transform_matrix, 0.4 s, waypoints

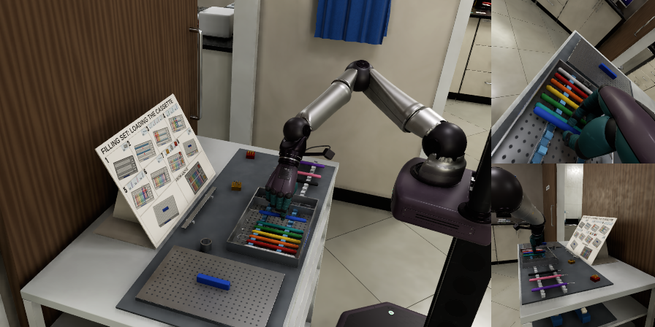R 406 296 912, 0 6 -100, -14 99 6, 0, tips 15 37 123, 16 58 125, 6 45 63, -10 43 56, -22 42 51. Base. Camera 58 1297 1646, 38 -79 -48, -89 -45 5
matrix: -0.990 -0.144 0.000 0.406 -0.144 0.988 0.059 0.296 -0.009 0.059 -0.998 0.912; gripper: 0.000; thumb: 0.015 0.037 0.123; index: 0.016 0.058 0.125; middle: 0.006 0.045 0.063; ring: -0.010 0.043 0.056; little: -0.022 0.042 0.051
base: 0.000 0.000 0.000

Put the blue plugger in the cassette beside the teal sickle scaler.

matrix: -0.990 -0.143 -0.002 0.407 -0.143 0.988 0.057 0.295 -0.007 0.057 -0.998 0.912; thumb: 0.016 0.045 0.121; index: 0.018 0.049 0.122; ring: -0.010 0.042 0.056; little: -0.021 0.041 0.051
